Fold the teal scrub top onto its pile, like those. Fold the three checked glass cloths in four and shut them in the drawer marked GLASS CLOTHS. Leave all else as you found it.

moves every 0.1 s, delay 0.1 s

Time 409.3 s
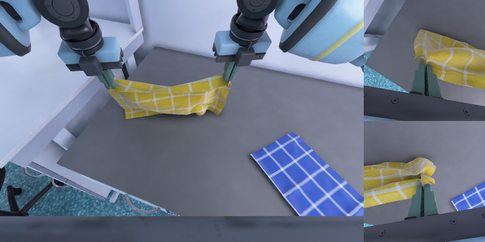C554 R536574344498599515599500511002e600538298 L454574336498599515599500510002e389521288 E500554

R501511487501501501500 L502511487e495503497
R501512487 L502512487501500500500e495503497
R502512488501500500500 L501512488
R501513488 L501512488
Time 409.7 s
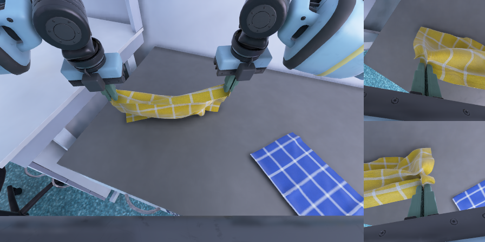C554 R536579339498599517599501510002e604541296 L455579331498599517599500511002e387523286 E500554

R501512488501500500500 L501512488501501500500
R502512488 L501512488
R502513488 L502513488501500500500
R501513489501500500500 L502513488
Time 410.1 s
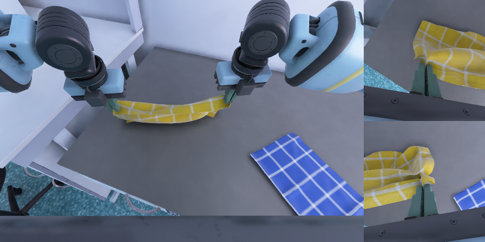C554 R537585334498598518599500510002e607545294 L455585325498598518599500510002e386526286 E500554

R501513489e507504496 L501513488501500500500
R501513488501500500500e506505496 L501514488
R501512489e506505496 L501513490
R500508494 L501507494
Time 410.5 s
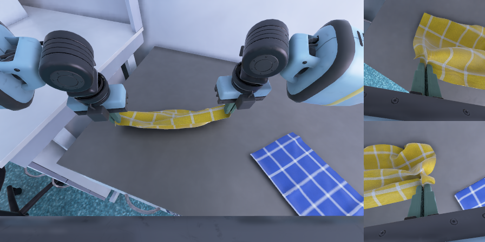C554 R537590329498598520599500510002e610547292 L456590320498598519599500510002e385528285 E500554

R500503498
hold
hold
hold
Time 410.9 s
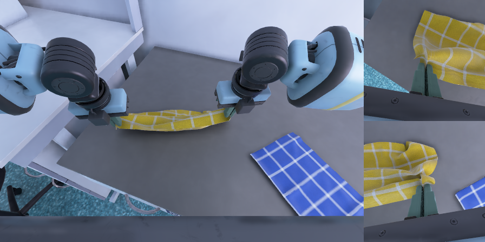C554 R537591328498598519599500510002e610547292 L456591320498598519599500510002e385529285 E500554

hold
L500500500501500500500
R500502499 L500502499
R501506494501500500500 L500506494
R502510489 L501510489501500500500e499500499
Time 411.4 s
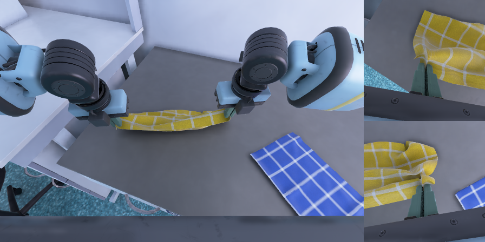C554 R537592327498598520599500510002e610547291 L456592319498598520599500511002e384529285 E500554

R501512487501500501500 L502512487e498501499
R501512487502500501500 L502511487501501500500
R502512488 L501512487501501500500
R501512488 L501512488
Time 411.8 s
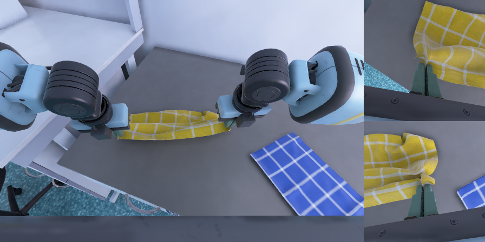C554 R538598322497597522599501511002e613551289 L456598313498598522600500510002e384531284 E500554

R501512487501501500500 L501512488501500500500
R502512488 L501512488
R502512488501500500500 L501512488501500500500
R501512488 L502512488502500500500
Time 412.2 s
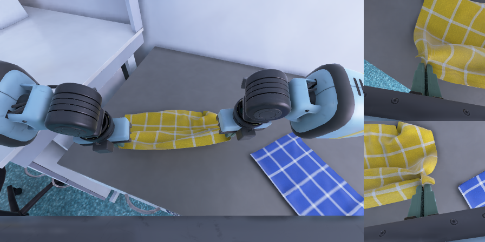C554 R539603316497597523599500510002e615554287 L457603308498597523599500510002e383535285 E500554

R501512488501500500500 L502512488
R501513488502500500500 L501513488501500500500
R501513488 L501513488501500500500
R501512488501500500500 L501512488501500500500
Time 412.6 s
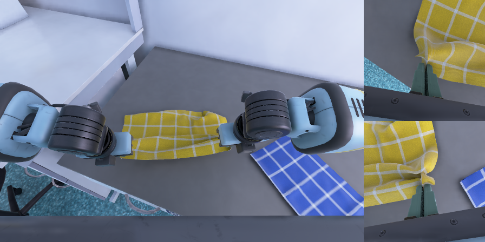C554 R539609311497597526599500510002e616557285 L457609303498597526599500510002e384539285 E500554

R501512488501500500500 L501512488501500500500
R501512489 L501513488501500500500e502507502
R501513489501500500500 L502513488502501500500e504507503
R502513488502500500500 L502513489
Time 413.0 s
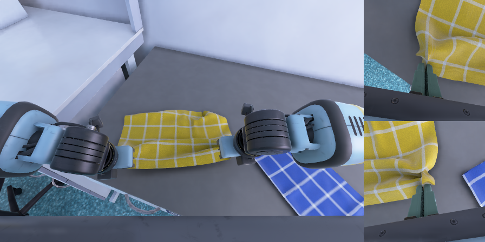C554 R539613306497596527599500510002e617560283 L458614298497596527599500510002e385541285 E500554

R502512489 L501512489501500500500
R501513489501500501500e503505495 L501512488
R501513489 L501513488501500500500
R501512490501500500500 L501512490
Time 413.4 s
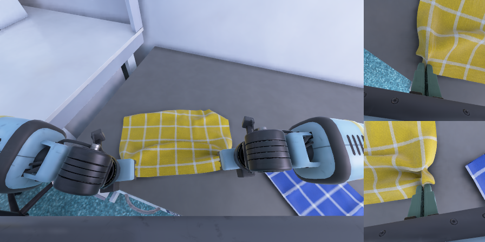C554 R540619301496596529599500511002e618563281 L458619293497596529599500510002e386546286 E500554

R501506494 L501506495501500500500
R500501498
hold
hold
hold
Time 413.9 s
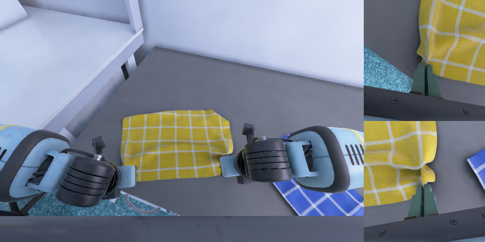C554 R540621299497595530599500511002e618565280 L459621291497595530599500510002e387549286 E500554

R500501495495501499500 L501501495495500500500
R500502490491501499500 L502502490490500499500
R500502490489500499500 L501502489488501499500
R501501492489500499510 L500501491489500499510
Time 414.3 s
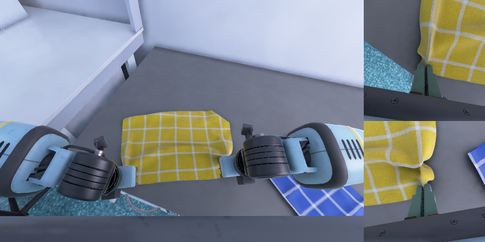C554 R540622296498598519599500510002e618565280 L459622288498598518600500510002e386548286 E500554

R503500495493500499507 L499500495493500499507
R504500498497500499506 L498499498497500500514
R504499500 L497499499
R503498501500500500515 L496498500500500500515
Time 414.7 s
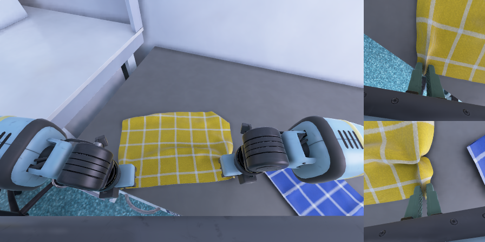C554 R542622295499599512600500510017e618564280 L458622286498599512599500510016e385548285 E500554

R503497501 L496497500e497494498
R504497500500500500508 L497497500500500500508
R504496500 L496496499
R504494501500500500504 L496494500500500500504
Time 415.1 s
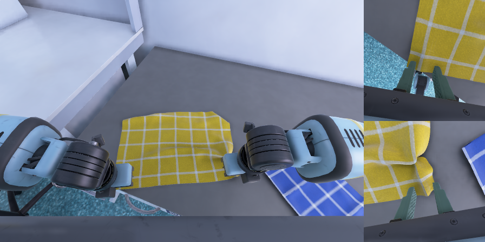C554 R543620295499599512599500510032e620563279 L457620286499599512599500510033e383545284 E500554

R503490503 L496490503
R502486506500500500504 L496486506500500500503
R501479511e500485506 L497479510
R500475514 L497476513
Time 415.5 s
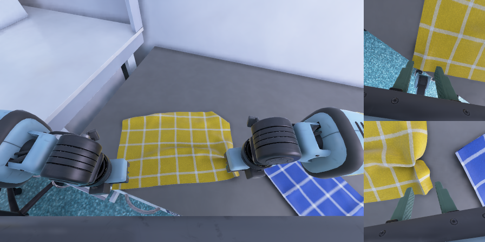C554 R544616297499599512599500510040e621561279 L455615288499599512599500510040e382543282 E500554

R500483509 L498484509
R500495503 L499495503
R500500501 L500499501
hold
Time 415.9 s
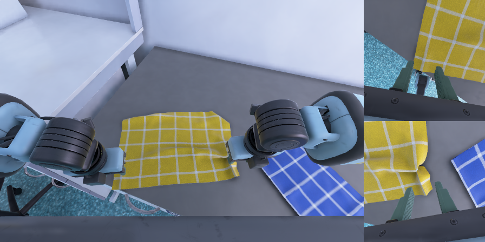C554 R544609300499599512599500510040e620556281 L455609291499599512599500510040e380538281 E500554

R499500503 L502500500
R495497516499501500500 L513500499499501500500
R490493531 L524500498
R487493538498501500500 L528500498498501500500e528499523
R485494537498502500500 L527499498498502500500
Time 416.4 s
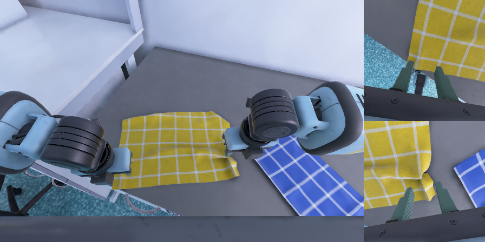C554 R541608309499599511600500509040e615555286 L462609290499599511600500509040e389539289 E500554

R484496535498502500500 L526499498498502500500
R483497533498501500500 L525500498498501500500
R480497531499501500500 L525500499498501500500
R479498529499502500500e472495516 L524500499498501499500
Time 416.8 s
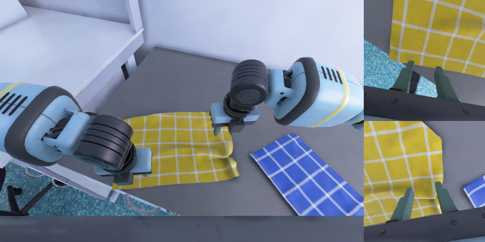C554 R535606323499600507600500507040e607555292 L472609290499600508600501507040e398540295 E500554

R477500527 L523500500498501499500
R475500525499501500500 L522501500498501500500
R474502523498500500500 L521502500e522501509
R474504523 L520502501499501500500e520500508
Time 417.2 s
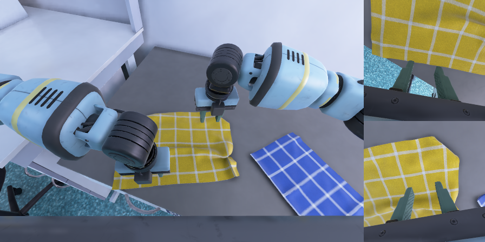C554 R525606335500600505600500505040e594554299 L482610289499600505600501505040e408541300 E500554

R472506522499500500500 L519503501e519501507
R471507521 L519505501499500499500
R469508521500500500500 L518506502498499499500
R468511520499500500500 L517507502
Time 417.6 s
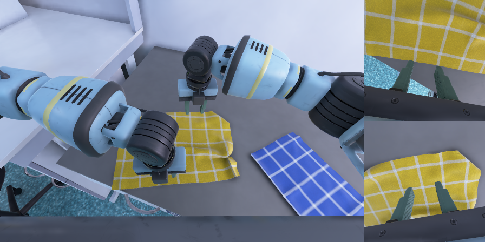C554 R511608346500600502600500505040e573554303 L492611290500600503600500505040e419542303 E500554

R466513519 L516507502499500500500
R468512517499500500500 L515507502499501500500
R480507509 L509504501
R493503503
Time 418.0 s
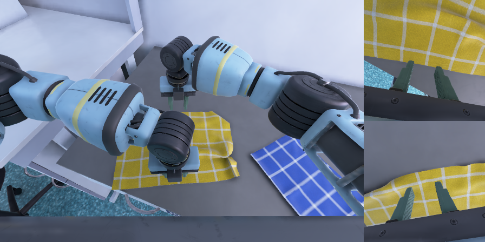C554 R497613353500600499600500505040e554554303 L499614291499600500600501505040e425545304 E500554

hold
L500500500
R500500500
hold
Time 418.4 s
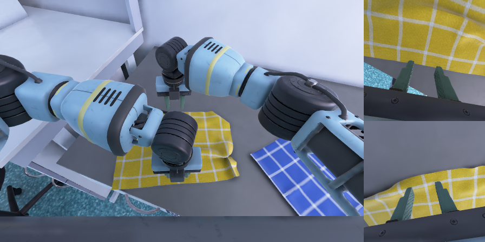C554 R497614354500600500600500505040e554555303 L499614291500600501600500505040e424545304 E500554

R500503500 L500503500
R501509499 L501509500
R501513499 L501513500
R501514500e498503499 L501514500499499500500
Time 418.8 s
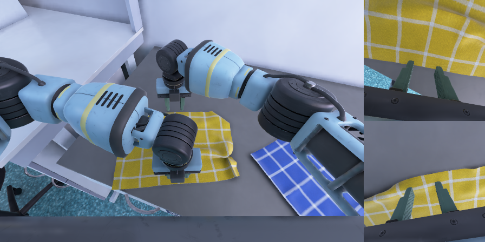C554 R497617354500600500600500505040e554556302 L499617291499600501600500505040e425547304 E500554

R500514500 L501514500
R500514500 L501513500
R501511499 L501510500
hold
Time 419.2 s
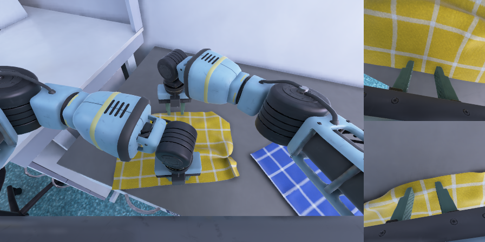C554 R497623354500600500600500505040e553558302 L499623291499600499600501505040e426550303 E500554

L500501500
R500500501
hold
hold
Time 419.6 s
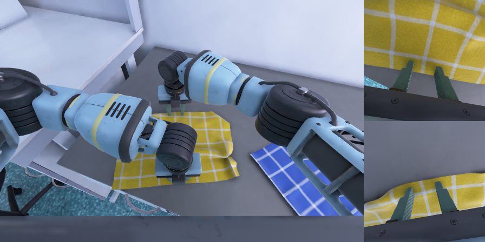C554 R497623354500600500600500505040e553559302 L499623291500600500600500506040e426551303 E500554

R500501500
R500502500 L500502501
R500503500 L500503501
R500503500 L500503500
R500503500 L500503499
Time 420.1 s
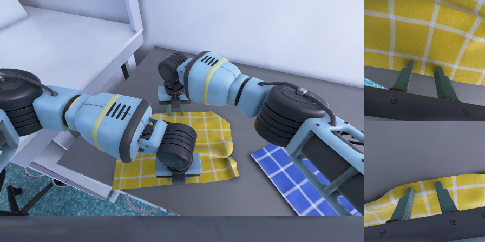C554 R497624354500600500600500505040e553559302 L499624291500600500600500506040e426552303 E500554

R500503500 L500503499
R499503500
hold
R500502499500500500497
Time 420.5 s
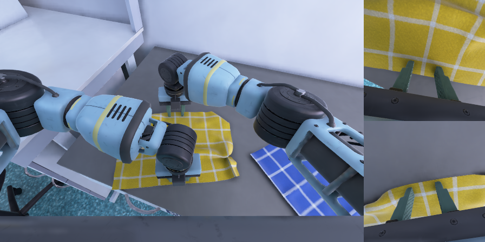C554 R497625354500600500600500505040e552560302 L499625291500600500600500506040e426552303 E500554

R500502499500500500496 L500502500
hold
R500502500500500500503
hold
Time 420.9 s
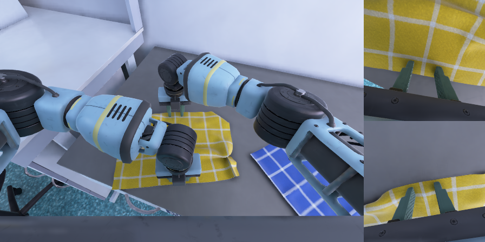C554 R497625354500600500600500505037e553560302 L499625291500600500600500506040e426552303 E500554

hold
R500502500500500500495 L500502500500500500495
L499503500
R500503500
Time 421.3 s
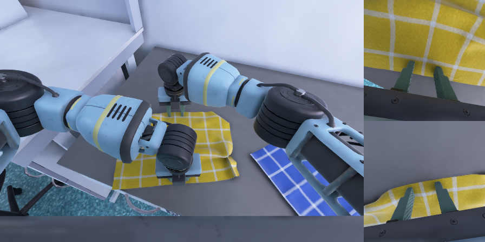C554 R497625354500600501600500505035e553560302 L499625291500600500600500506035e426552303 E500554

hold
R500503500500500500495 L500503500500500500495
hold
R500504500499500500494 L499503500500500500495
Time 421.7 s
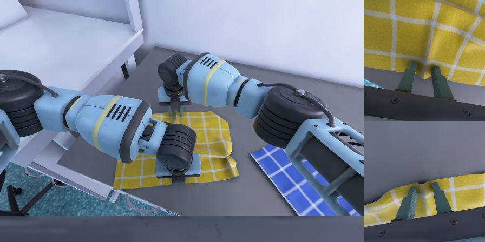C554 R497625354500600501600500505030e552560302 L499625291500600500600500506030e426552303 E500554

hold
R500503499500500500495 L500503500499500500494
hold
R500503500500500500495 L500503500500500500495
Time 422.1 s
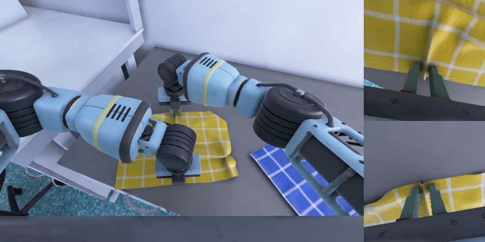C554 R497625354500600501600500505019e552560302 L499625291500600500600500505019e426552303 E500554

R500504500
R500504500499500500495 L499503499500500500496
hold
L499503500500500500497
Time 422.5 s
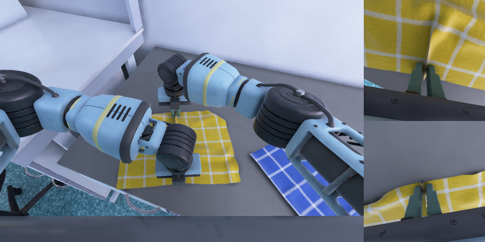C554 R497625354500600500600500505009e552560302 L499625291500600500600500505010e425552303 E500554

R500503500
L500503500500500500504
hold
hold
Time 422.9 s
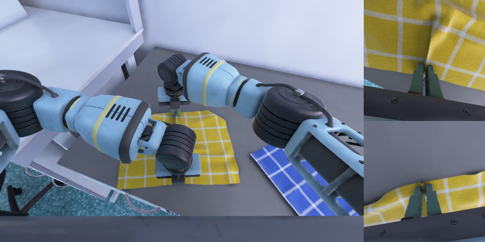C554 R497625354500600500600500505009e552560302 L499625291500600500600500505009e426552303 E500554

hold
R500504500500500500497 L499504500499500500497
hold
L500503500
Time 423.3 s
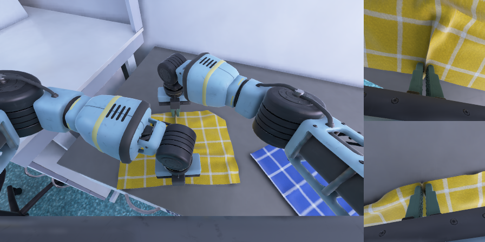C554 R497625354500600500600500505003e552560302 L499625291500600500600500505004e425552303 E500554

R501503499500500500504 L500503500500500500503
R501504499500500500495 L499503500500500500495
hold
hold
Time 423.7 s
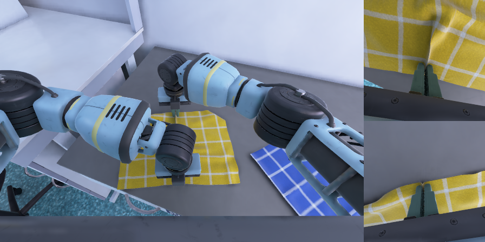C554 R497625354500600501600500505002e552560302 L499625291500600500600500505002e425552303 E500554

R500503500
hold
R500504500
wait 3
L500504500
hold
hold
R500494500 L500495499
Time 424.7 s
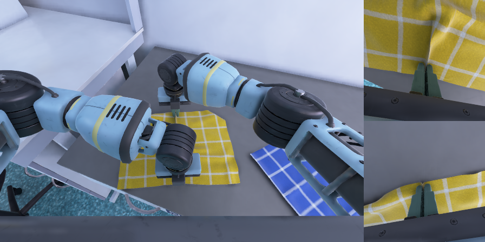C554 R497625354500600501600500505002e552560302 L499625291500600500600500505002e425552303 E500554

R500485500 L501486499
R499479500499500500500 L501479500
R499478500 L501478499
R500478500 L500479499500501500500
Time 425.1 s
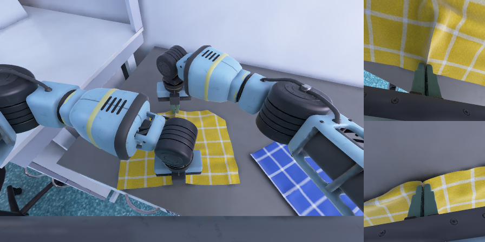C554 R497617354500600500600500505002e553556302 L500617291500600500600500505002e425548304 E500554

R500478501500501501500 L499479500
R501479501500502500500 L499479499500502501500
R500479501499502500500 L497479498500503501500e498484501
R500478501499502500500 L496478499500503500500e496484500
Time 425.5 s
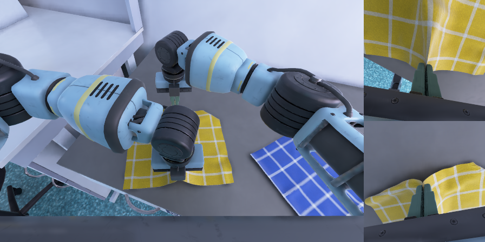C554 R497607354500600499600500503002e554552303 L499608290499600500600501502002e424542304 E500554

R500478501500503500500 L495478499e495486499
R501479501500503500500 L494479499500502500500e493487499
R501480500500502500500 L494480499500503500500e493487499
R500481500500502500500 L493481499500503500500
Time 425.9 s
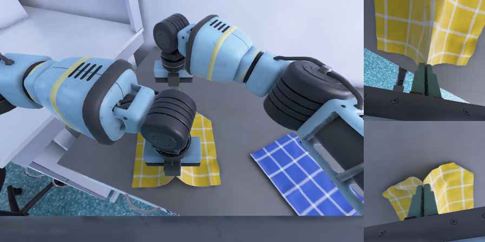C554 R497599355500600499600500499002e555548304 L497599290500600500600500499002e422538304 E500554

R499481501500503500500 L492481499500503500500
R499483500500504500500 L491483499500504500500
R499484500500505500500e499488501 L491484500500504500500
R498484500500505500500 L490484500500505500500
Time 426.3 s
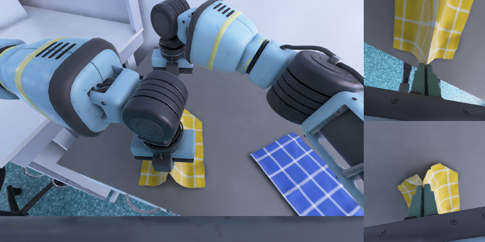C554 R497591354500600500600500494002e555544305 L493591289500600500600500494002e418533303 E500554

R497484500500505500500 L488484500500505500500
R496485500500505500500 L485485501500505501500
R495485501500505500500 L484485501499505501500
R495486501500505500500 L484486501499505500500
